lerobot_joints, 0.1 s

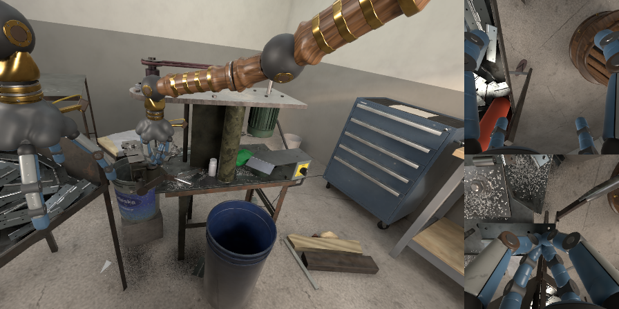R joints -2 53 -75 43 51 -69 -89, 762 64 181, 7 0 -100, -71 70 -5, 2, tips 0 -10 178, 11 -1 179, -1 11 179, -11 0 179. L joints 83 51 -108 121 48 -97 132, 493 323 321, 0 0 -100, 0 -100 0, 195, tips 0 110 179, 110 0 179, 0 -110 179, -110 0 179. Torso joints 519. Camera 18 190 643, 73 -47 -49, -47 -87 14
{"right_j1.pos": -1.6, "right_j2.pos": 52.9, "right_j3.pos": -75.2, "right_j4.pos": 43.0, "right_j5.pos": 50.9, "right_j6.pos": -69.1, "right_j7.pos": -89.0, "right_grip.pos": 1, "right_thumb_x.pos": 0.0, "right_thumb_y.pos": -10.4, "right_thumb_z.pos": 178.4, "right_index_x.pos": 11.4, "right_index_y.pos": -0.7, "right_index_z.pos": 179.4, "right_middle_x.pos": -0.6, "right_middle_y.pos": 11.0, "right_middle_z.pos": 179.4, "right_ring_x.pos": -11.3, "right_ring_y.pos": 0.4, "right_ring_z.pos": 179.4, "left_j1.pos": 83.2, "left_j2.pos": 50.7, "left_j3.pos": -107.9, "left_j4.pos": 121.1, "left_j5.pos": 47.7, "left_j6.pos": -97.1, "left_j7.pos": 131.6, "left_grip.pos": 100, "left_thumb_x.pos": 0.0, "left_thumb_y.pos": 109.7, "left_thumb_z.pos": 178.8, "left_index_x.pos": 109.8, "left_index_y.pos": 0.0, "left_index_z.pos": 178.8, "left_middle_x.pos": 0.0, "left_middle_y.pos": -109.8, "left_middle_z.pos": 178.8, "left_ring_x.pos": -109.8, "left_ring_y.pos": 0.0, "left_ring_z.pos": 178.8, "t1.pos": 518.9}

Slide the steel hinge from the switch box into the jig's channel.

{"right_j1.pos": -2.1, "right_j2.pos": 52.7, "right_j3.pos": -75.1, "right_j4.pos": 42.1, "right_j5.pos": 50.8, "right_j6.pos": -68.4, "right_j7.pos": -89.2, "right_grip.pos": 0, "right_thumb_x.pos": 0.0, "right_thumb_y.pos": 1.3, "right_thumb_z.pos": 171.1, "right_index_x.pos": -8.1, "right_index_y.pos": 0.0, "right_index_z.pos": 167.3, "right_middle_x.pos": 0.2, "right_middle_y.pos": -8.0, "right_middle_z.pos": 167.6, "right_ring_x.pos": 7.8, "right_ring_y.pos": 0.3, "right_ring_z.pos": 167.4, "left_j1.pos": 83.2, "left_j2.pos": 50.7, "left_j3.pos": -107.9, "left_j4.pos": 121.1, "left_j5.pos": 47.7, "left_j6.pos": -97.1, "left_j7.pos": 131.6, "left_grip.pos": 100, "left_thumb_x.pos": 0.0, "left_thumb_y.pos": 109.7, "left_thumb_z.pos": 178.8, "left_index_x.pos": 109.8, "left_index_y.pos": 0.0, "left_index_z.pos": 178.8, "left_middle_x.pos": 0.0, "left_middle_y.pos": -109.8, "left_middle_z.pos": 178.8, "left_ring_x.pos": -109.8, "left_ring_y.pos": 0.0, "left_ring_z.pos": 178.8, "t1.pos": 518.9}
